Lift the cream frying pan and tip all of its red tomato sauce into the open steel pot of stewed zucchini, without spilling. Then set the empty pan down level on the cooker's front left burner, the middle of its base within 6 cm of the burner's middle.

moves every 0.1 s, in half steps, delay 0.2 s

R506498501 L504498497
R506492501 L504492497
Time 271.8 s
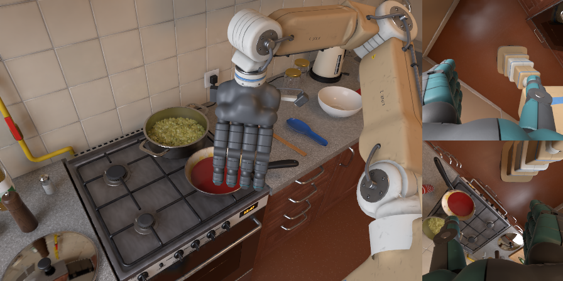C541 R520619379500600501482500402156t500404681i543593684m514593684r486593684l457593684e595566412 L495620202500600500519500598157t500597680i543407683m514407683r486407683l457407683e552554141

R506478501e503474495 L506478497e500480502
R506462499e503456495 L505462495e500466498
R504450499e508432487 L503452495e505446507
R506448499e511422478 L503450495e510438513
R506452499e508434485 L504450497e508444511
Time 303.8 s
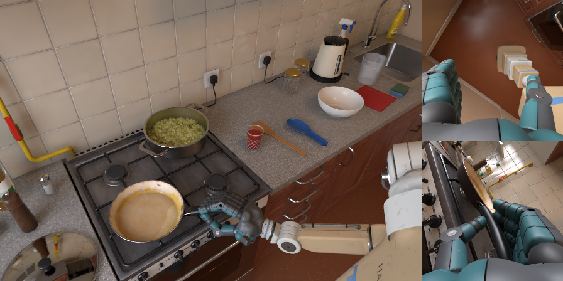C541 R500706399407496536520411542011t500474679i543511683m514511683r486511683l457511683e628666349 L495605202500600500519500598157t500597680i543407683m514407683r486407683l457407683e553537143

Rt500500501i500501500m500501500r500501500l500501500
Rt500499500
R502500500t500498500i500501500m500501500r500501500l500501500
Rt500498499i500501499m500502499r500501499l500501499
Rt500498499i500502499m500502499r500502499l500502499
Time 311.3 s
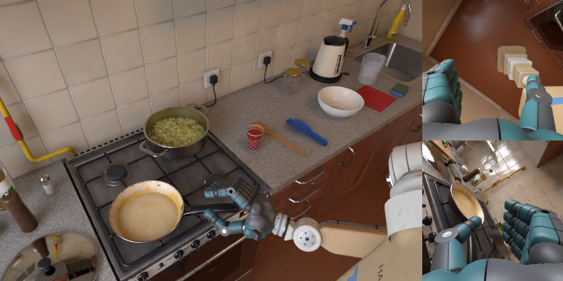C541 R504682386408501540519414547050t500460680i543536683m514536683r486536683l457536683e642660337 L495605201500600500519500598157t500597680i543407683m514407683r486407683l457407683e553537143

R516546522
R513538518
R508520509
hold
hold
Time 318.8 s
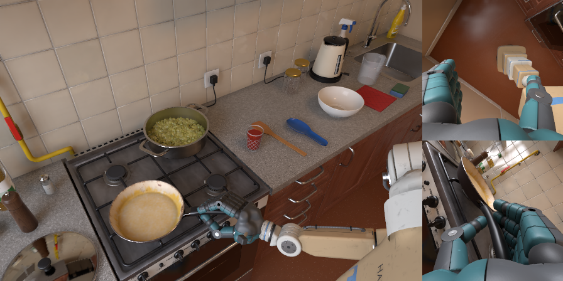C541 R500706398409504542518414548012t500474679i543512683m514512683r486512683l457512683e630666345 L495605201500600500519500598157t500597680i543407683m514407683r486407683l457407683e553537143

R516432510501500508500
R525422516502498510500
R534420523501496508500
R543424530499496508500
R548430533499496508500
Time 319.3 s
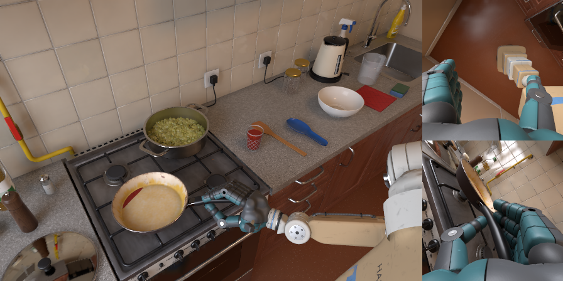C541 R505692400408504540517414548012t500474679i543512683m514512683r486512683l457512683e638660350 L495605202500600500519500598157t500597680i543407683m514407683r486407683l457407683e553537143

R548440535502496510500
R546452533502496510500
R528470520
R509482507
hold
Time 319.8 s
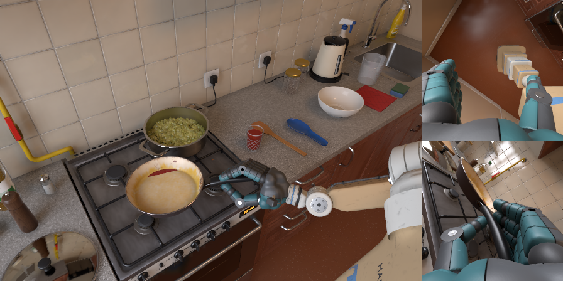C541 R517679408406505535514414549012t500474679i543512683m514512683r486512683l457512683e651637372 L496605202500600500519500598157t500597680i543407683m514407683r486407683l457407683e553537143

hold
R506486525501500506500
R514480552
R516480564501498504500
R514480563
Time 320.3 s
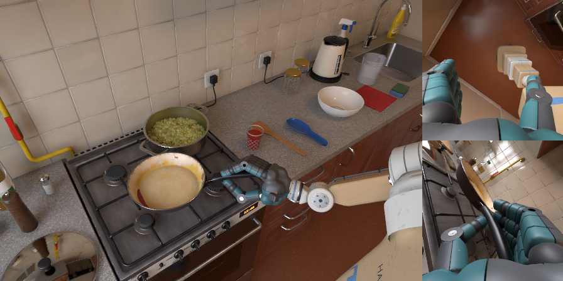C541 R518677412406505535514414549012t500474679i543512683m514512683r486512683l457512683e651635374 L496605201500600500519500598157t500597680i543407683m514407683r486407683l457407683e553537143

R514478561503500506500
R516478560503500504500
R516478560
R516478560501500506500
R516478560503500506500
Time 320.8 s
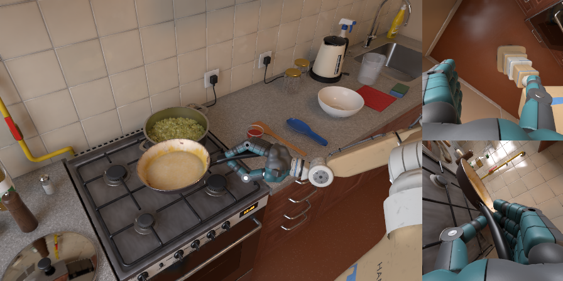C541 R522673431406508533510413549012t500474679i543512683m514512683r486512683l457512683e645614395 L496605202500600499519500598157t500597680i543407683m514407683r486407683l457407683e553537143

R516480560503500504500
R516480560
R516478560501500506500
R515478558503500504500
R515478558503500504500
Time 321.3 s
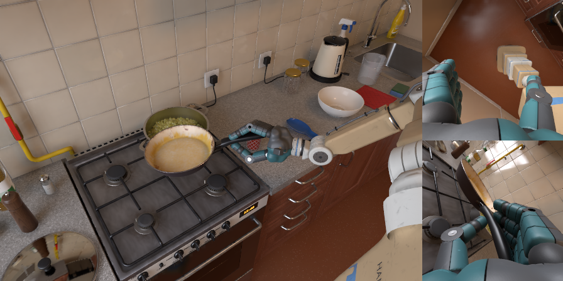C541 R525670447406509531507412548012t500474679i543512683m514512683r486512683l457512683e640603403 L495605202500600499519501598157t500597680i543407683m514407683r486407683l457407683e553537142

R515478558
R513478559501500506500
R513478559503500504500
R516478560503500504500
R515478558501500504500
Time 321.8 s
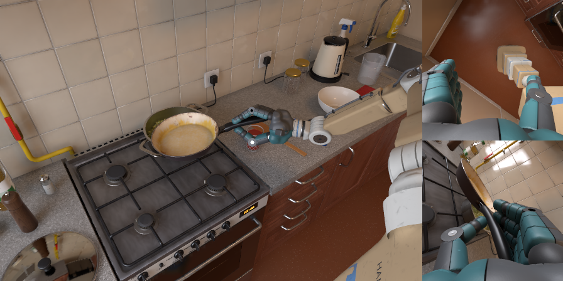C541 R528665465405512529503411546012t500474679i543512683m514512683r486512683l457512683e632595408 L495605202500600499519500598157t500597680i543407683m514407683r486407683l457407683e552538142

R515478558501500504500
R513478557501500504500
R513478555501500504500
R513476553502500502500
R513474557502500502500
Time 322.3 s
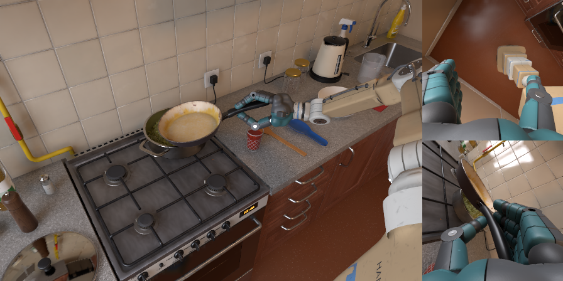C541 R531662480405515528499411546012t500474679i543512683m514512683r486512683l457512683e629596410 L495605202500600499519501598157t500597680i543407683m514407683r486407683l457407683e552538142

R511466569502498498500
R510458577502496498500
R505448570503494493500
R498444553504494487500
R488436536505494483500
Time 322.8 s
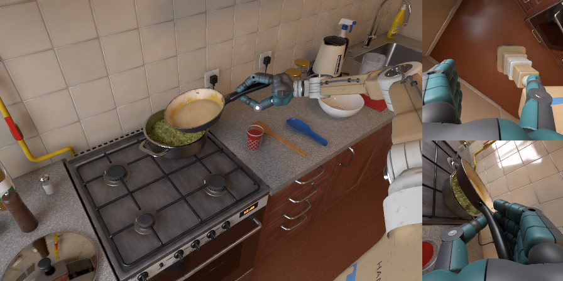C541 R534654499405522524491411544012t500474679i543512683m514512683r486512683l457512683e622600413 L495605202500600499519500598157t500597680i543407683m514407683r486407683l457407683e552538142

R481432523505492481500
R476430514505492481500
R471432509507492481500
R466436503509490480500
R464438500509490478500
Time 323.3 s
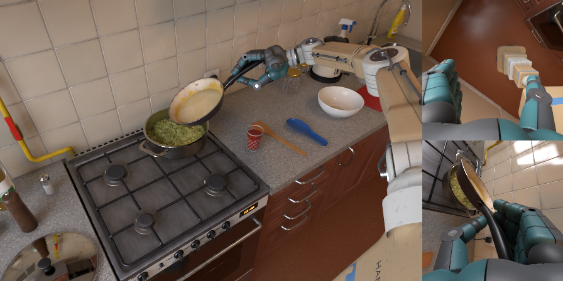C541 R528638508412544518464414537012t500474679i543512683m514512683r486512683l457512683e608590418 L495605202500600499519501598157t500597680i543407683m514407683r486407683l457407683e552539142

R459440495511490478500
R458442491511490478500
R457444485511492478500
R458448478511494480500
R461450472509498480500
